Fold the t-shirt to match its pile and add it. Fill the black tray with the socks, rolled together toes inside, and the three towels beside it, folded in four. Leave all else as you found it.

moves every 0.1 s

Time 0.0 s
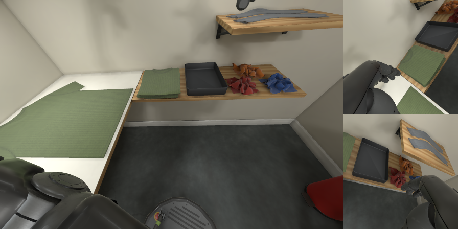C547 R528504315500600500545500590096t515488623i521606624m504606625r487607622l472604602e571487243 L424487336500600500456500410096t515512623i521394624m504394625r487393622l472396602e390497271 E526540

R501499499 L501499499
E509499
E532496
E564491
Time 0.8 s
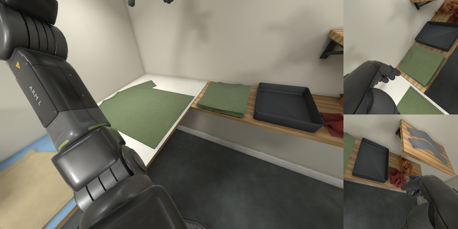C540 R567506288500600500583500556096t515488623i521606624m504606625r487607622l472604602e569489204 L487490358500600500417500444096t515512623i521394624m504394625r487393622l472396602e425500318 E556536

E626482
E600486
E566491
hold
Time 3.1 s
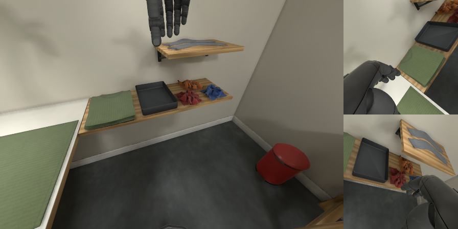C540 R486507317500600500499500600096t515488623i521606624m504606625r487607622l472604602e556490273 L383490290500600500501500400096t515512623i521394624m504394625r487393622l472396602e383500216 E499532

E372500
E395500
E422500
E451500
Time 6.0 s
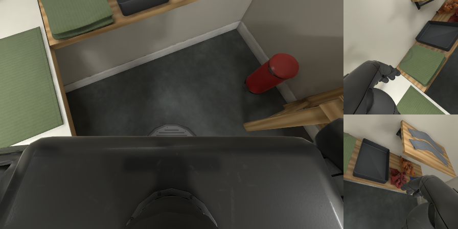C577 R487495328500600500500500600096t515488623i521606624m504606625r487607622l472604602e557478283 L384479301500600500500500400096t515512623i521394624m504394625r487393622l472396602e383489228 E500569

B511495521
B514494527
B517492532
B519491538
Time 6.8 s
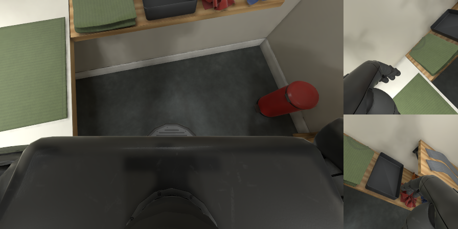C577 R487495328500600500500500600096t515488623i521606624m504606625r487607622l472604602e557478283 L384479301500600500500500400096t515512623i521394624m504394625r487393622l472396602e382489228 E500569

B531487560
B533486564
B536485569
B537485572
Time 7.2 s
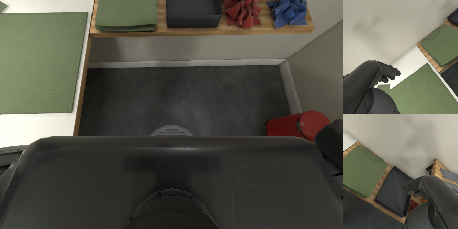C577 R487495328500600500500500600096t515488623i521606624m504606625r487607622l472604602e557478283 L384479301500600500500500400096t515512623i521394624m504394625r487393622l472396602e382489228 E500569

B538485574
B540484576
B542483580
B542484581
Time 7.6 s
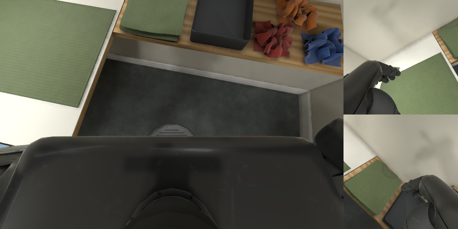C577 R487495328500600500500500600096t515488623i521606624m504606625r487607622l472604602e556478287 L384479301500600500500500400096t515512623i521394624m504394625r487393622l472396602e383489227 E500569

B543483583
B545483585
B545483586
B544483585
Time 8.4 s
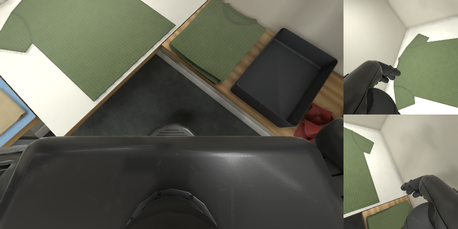C577 R487495328500600500500500600096t515488623i521606624m504606625r487607622l472604602e556478282 L384479301500600500500500400096t515512623i521394624m504394625r487393622l472396602e382489228 E500569

B544483584
B543484581
B542484580
B540484577
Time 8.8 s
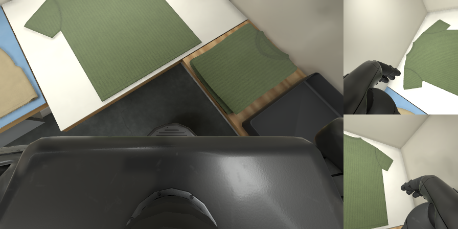C577 R487495328500600500500500600096t515488623i521606624m504606625r487607622l472604602e556478282 L384479301500600500500500400096t515512623i521394624m504394625r487393622l472396602e382489228 E500569

B538484574
B537485572
B536486569
B533487564
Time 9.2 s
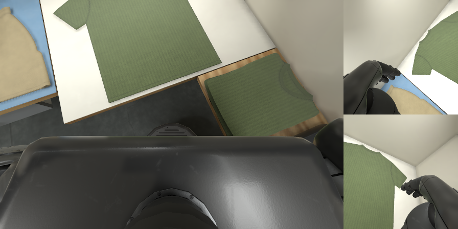C577 R487495328500600500500500600096t515488623i521606624m504606625r487607622l472604602e556478282 L384479301500600500500500400096t515512623i521394624m504394625r487393622l472396602e382489228 E500569

B531487561
B529487556
B527488551
B524490547
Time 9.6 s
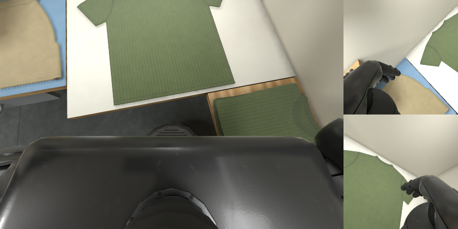C577 R487495328500600500500500600096t515488623i521606624m504606625r487607622l472604602e557478282 L384479301500600500500500400096t515512623i521394624m504394625r487393622l472396602e382489228 E500569

B522491544
B520491538
B517492532
B514494527
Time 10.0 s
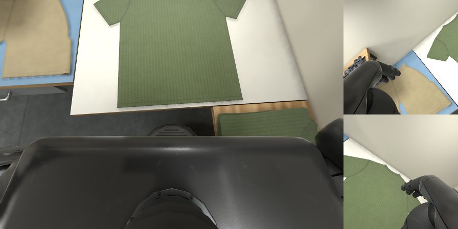C577 R487496328500600500500500600096t515488623i521606624m504606625r487607622l472604602e557478282 L384479301500600500500500400096t515512623i521394624m504394625r487393622l472396602e382489227 E500569

B511495522
B508496517
B505498511
B503499505
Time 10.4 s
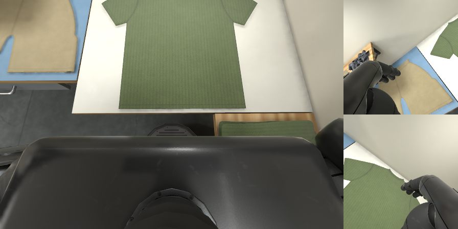C577 R487495328500600500500500600096t515488623i521606624m504606625r487607622l472604602e557478282 L384479301500600500500500400096t515512623i521394624m504394625r487393622l472396602e382489227 E500569

hold
hold
hold
E499488
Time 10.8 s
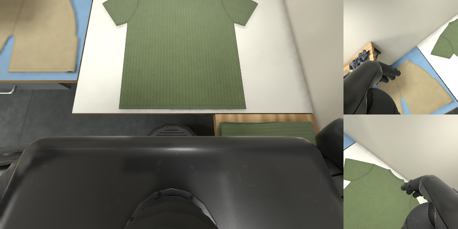C577 R487495328500600500500500600096t515488623i521606624m504606625r487607622l472604602e557478282 L384479301500600500500500400096t515512623i521394624m504394625r487393622l472396602e382489228 E500569

E497462
E494429
E492404
E491395
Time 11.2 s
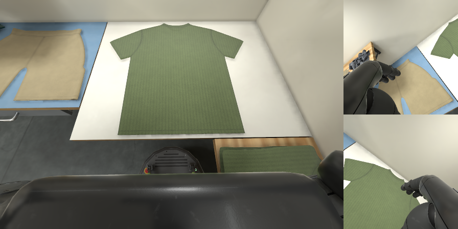C564 R485499323500600500498500600096t515488623i521606624m504606625r487607622l472604602e556482279 L383482295500600500502500400096t515512623i521394624m504394625r487393622l472396602e383492221 E499555

E492407
E494437
hold
hold
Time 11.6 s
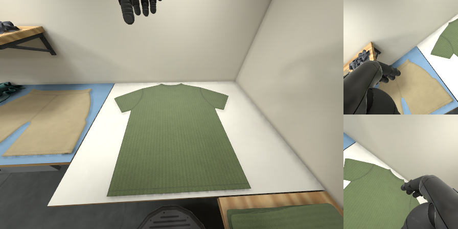C545 R482505318500600500496500600096t515488623i521606624m504606625r487607622l472604602e555488276 L381488286500600500504500400096t515512623i521394624m504394625r487393622l472396602e383498213 E497536

hold
hold
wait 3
R500500500
R498502500498499502500
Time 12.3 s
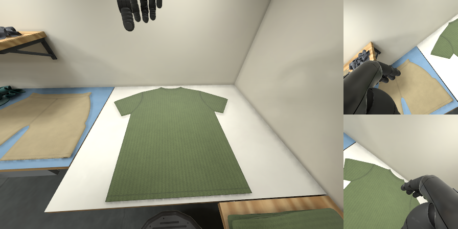C544 R482505318500600500495500600096t515488623i521606624m504606625r487607622l472604602e555488276 L381488286500600500505500400096t515512623i521394624m504394625r487393622l472396602e383498213 E497535

R494505500496498506500
R489509500494497509500
R485512499492497512500
R480514498489497516500e505512514
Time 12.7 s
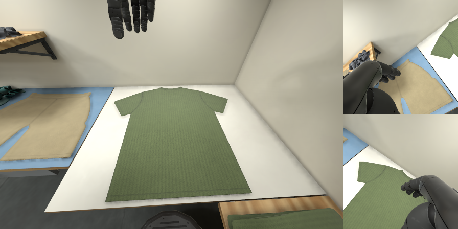C544 R476509317487599490491509599096t515488623i521606624m504606625r487607622l472604602e556491279 L381488286500600500505500400096t515512623i521394624m504394625r487393622l472396602e383498213 E497535

R477514497486496520500e507515516
R474513495482496523500e508520520
R473511494479498526500e509525523
R472506493475499529500e510528524
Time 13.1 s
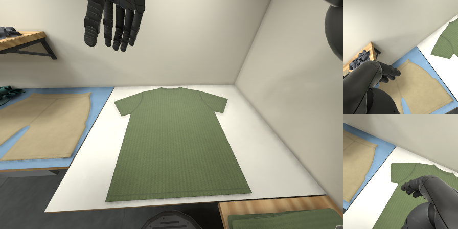C544 R464514314458584466481529594096t515488623i521606624m504606625r487607622l472604602e559499287 L381488286500600500505500400096t515512623i521394624m504394625r487393622l472396602e383498212 E497535

R473500493471501532500e512533525
R475493494466503535500e513538526
R481486498462505535500e514542525
R487479505457506537500e515545523
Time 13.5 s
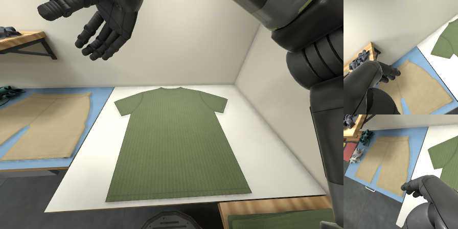C544 R453509312427533440464557574096t515488623i521606624m504606625r487607622l472604602e564513297 L381489286500600500505500400096t515512623i521394624m504394625r487393622l472396602e383499212 E497535

R496473515453509537500
R507472528449510537500
R519473542444512537500
R531480557441512537500e518560511
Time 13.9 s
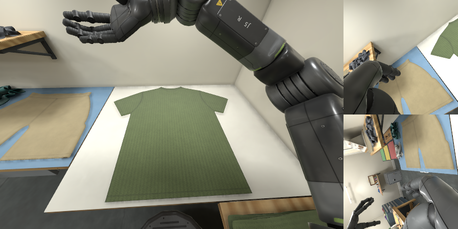C544 R456496325422453458439571534096t515488623i521606624m504606625r487607622l472604602e571533304 L381488286500600500505500400096t515512623i521394624m504394625r487393622l472396602e383498212 E497535

R542492571438513536500
R553508582435513535500
R562529587434513534500
R570552590433514534500
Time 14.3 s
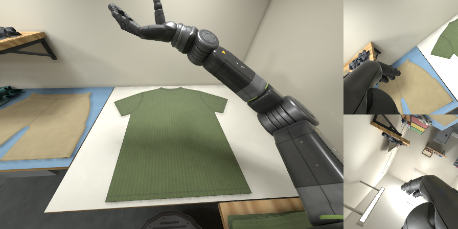C544 R478500360455417533411545493096t515488623i521606624m504606625r487607622l472604602e578557304 L381489286500600500505500400096t515512623i521394624m504394625r487393622l472396602e383499212 E497535

R576574588433516534500
R581592582434518533500
R583601571437521531500e518543481
R587605560441524527500e516532483
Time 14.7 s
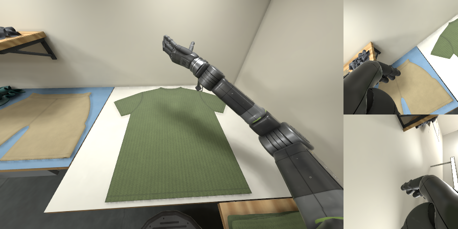C544 R512538394502469595400495501096t515488623i521606624m504606625r487607622l472604602e586577297 L381488286500600500505500400096t515512623i521394624m504394625r487393622l472396602e383498212 E497535

R587601549445526521500e513518487
R584586537451525516500e510504493
R579571525456523512500e507494499
R570556514461520508500e506487502
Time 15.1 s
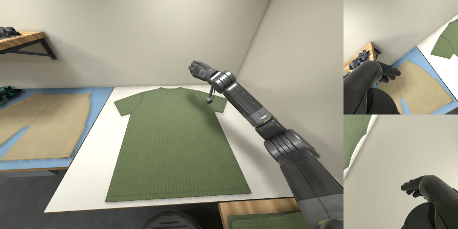C544 R545575408534535587409487540096t515488623i521606624m504606625r487607622l472604602e591581294 L381488286500600500505500400096t515512623i521394624m504394625r487393622l472396602e382499212 E497535

R562541505465516507500e504481505
R552529498468511507500
R544520491471508509500
R535514487473505509500
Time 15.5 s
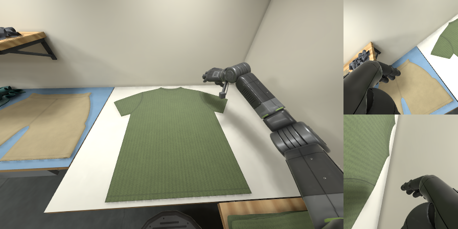C544 R565588406539571558417499556096t515488623i521606624m504606625r487607622l472604602e593574295 L381489286500600500505500400096t515512623i521394624m504394625r487393622l472396602e382499212 E497535

R528509484476503510500
R522504483479501510500e502482503
R517500482482500510500e503483502
R513497483485499510500e503485501
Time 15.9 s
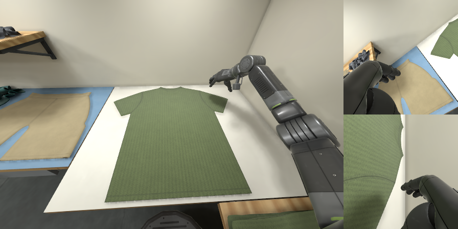C544 R573591398528589535418504556096t515488623i521606624m504606625r487607622l472604602e593567296 L380488286500600500505500400096t515512623i521394624m504394625r487393622l472396602e382499212 E497535

R509495484488498510500e502487501
R507495486490498509500e501489501
R505494488492498507500
R503495491494498506500
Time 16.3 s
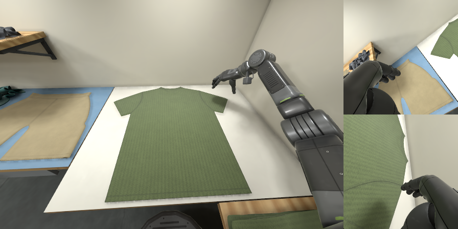C544 R575590393518595525416502554096t515488623i521606624m504606625r487607622l472604602e594562297 L381488286500600500505500400096t515512623i521394624m504394625r487393622l472396602e382499212 E497535

R502495494497499504500
R501497496498499502500
hold
hold
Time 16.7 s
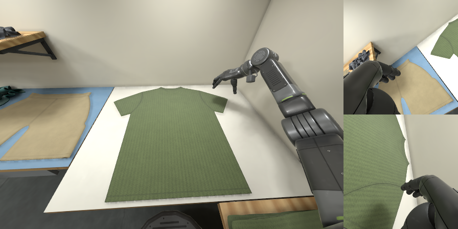C544 R575589391514597522415500552096t515488623i521606624m504606625r487607622l472604602e594562297 L381488286500600500505500400096t515512623i521394624m504394625r487393622l472396602e382499212 E497535

hold
hold
hold
R501498499
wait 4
L500499498
L498500497501499498500
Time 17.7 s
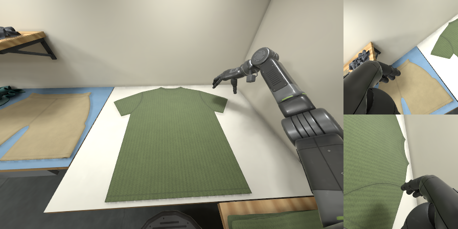C544 R575589391514597522415500553096t515488623i521606624m504606625r487607622l472604602e594561297 L380488286500600500505500400096t515512623i521394624m504394625r487393622l472396602e382499212 E497535

L496500496503498497500
L495501495504497495500
L493502494505496494500
L492504493506496492500e491513489
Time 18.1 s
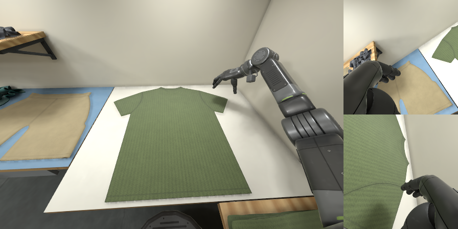C544 R575589391514597522415500553096t515488623i521606624m504606625r487607622l472604602e594561297 L379489285505600504508503400096t515512623i521394624m504394625r487393622l472396602e380502210 E497535

L491505494507496491500e490516488
L490505494507495489500e489519488
L490506494508494487500e486523490
L491507495509495485500e485527490
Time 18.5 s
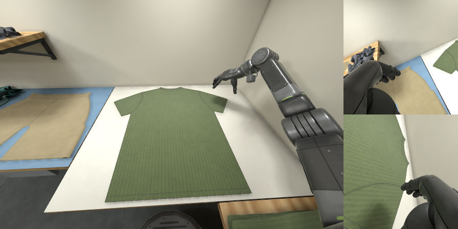C544 R575589391514597522415500553096t515488623i521606624m504606625r487607622l472604602e594561297 L375492283521597515517512402096t515512623i521394624m504394625r487393622l472396602e375510205 E497535

R500499499 L493508497510496484500e485530492
L495508499510496482500e484533494
L498508502510497481500e484536498
L502506504510499479500e485537501
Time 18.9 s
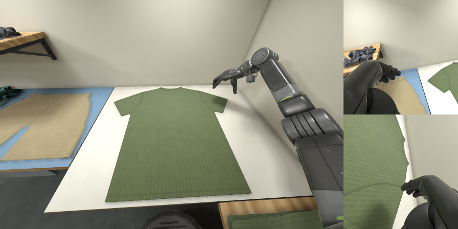C544 R575589391514597522415500553096t515488623i521606624m504606625r487607622l472604602e594561297 L373495284542586530526520406096t515512623i521394624m504394625r487393622l472396602e369523203 E497535

L507505507510501478500e486538506
L513502510510502477500e487538510
L520500513510505477500e487539519
L529499518510510478500e488540529
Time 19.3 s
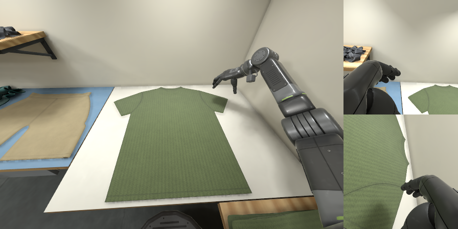C544 R575588391514597522415500553096t515488623i521606624m504606625r487607622l472604602e594561297 L379496288567564539530524408096t515512623i521394624m504394625r487393622l472396602e364538207 E497535

L541504524508517482500e490539540
L551512530507523488500e494537548
L557521534506527493500e498534555
L559527539505526496500e504532559
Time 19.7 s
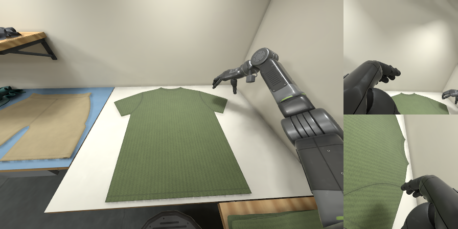C544 R575589392514597522415500553096t515488623i521606624m504606625r487607622l472604602e594561297 L398500299586546522508529405096t515512623i521394624m504394625r487393622l472396602e361553225 E497535

L560531544503523498500e510528562
L563536551500519500500e515523561
L570540554499516502500e521520562
L579541552499515505500e527516562
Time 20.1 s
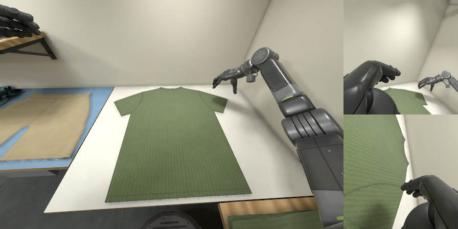C544 R575589391514597522415500553096t515488623i521606624m504606625r487607622l472604602e594561297 L419512315589545499484531406096t515512623i521394624m504394625r487393622l472396602e367562250 E497535

L588539544500515507500e532511561
L596538534501515509500e537506559
L601537523503515511500e541502555
L603535511505516513500e545497551
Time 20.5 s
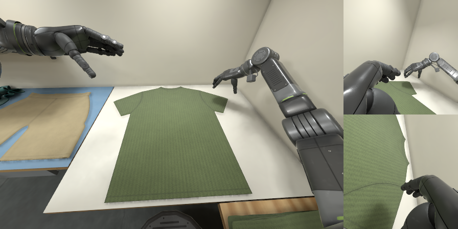C544 R575588391514597522415500553096t515488623i521606624m504606625r487607622l472604602e594561296 L460530331580556478457527414096t515512623i521394624m504394625r487393622l472396602e381565273 E497535

L603534500506516514500e548493547
L600535490508516514500e550491542
L596535481510516514500e550488536
L590536474511516515500e551486531
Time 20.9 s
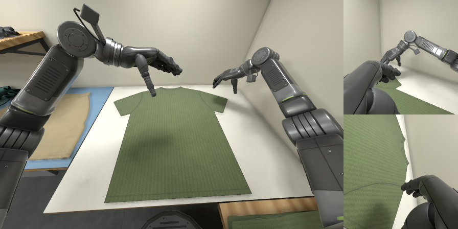C544 R575589391514597522415500553096t515488623i521606624m504606625r487607622l472604602e594561296 L499545328561572467433525430096t515512623i521394624m504394625r487393622l472396602e401562290 E497535

L583537468512516515500e553485527
L574537464513516514500e550485521
L565538462514516513500e547484516
L557537462514515513500e548484513
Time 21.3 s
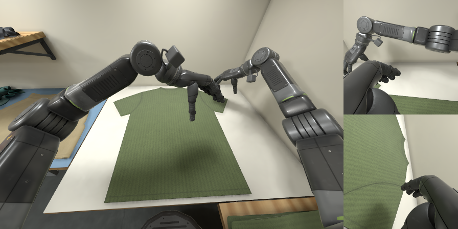C544 R575589391514597522415500553096t515488623i521606624m504606625r487607622l472604602e594561296 L530561314537588470415519452096t515512623i521394624m504394625r487393622l472396602e421555299 E497535

L548537463514514512500e545486509
L540536464513514511500e541487506
L533534466513513510500e538487503
L527532469512512509500e535489501
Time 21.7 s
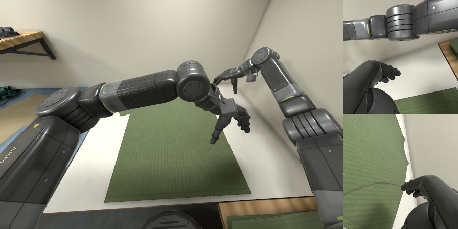C544 R575589391514597522415500553096t515488623i521606624m504606625r487607622l472604602e594561296 L545574302519596479405512470096t515512623i521394624m504394625r487393622l472396602e438549302 E497535

L522528472511511508500e532489499
L517525476510510507500e526492499
L513522479509509506500e524493498
L509519483507507505500e519495498
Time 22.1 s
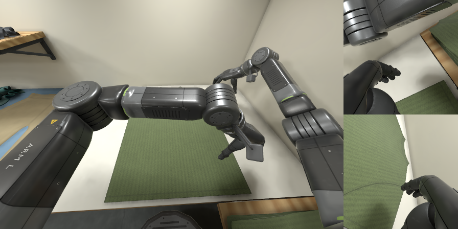C544 R575589391514597522415500553096t515488623i521606624m504606625r487607622l472604602e593561296 L553587291505600494401504488096t515512623i521394624m504394625r487393622l472396602e449545302 E497535

L506514487506506504500e514496498
L504511490504504503500e512497498
L502505494
L500501497501501500500
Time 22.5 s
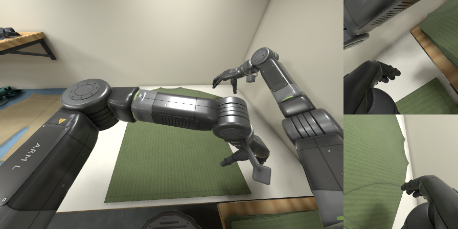C544 R575589391514597522415500553096t515488623i521606624m504606625r487607622l472604602e593561297 L555592288500600499400500494096t515512623i521394624m504394625r487393622l472396602e454544301 E497535

L499500498
hold
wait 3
L498498498
hold
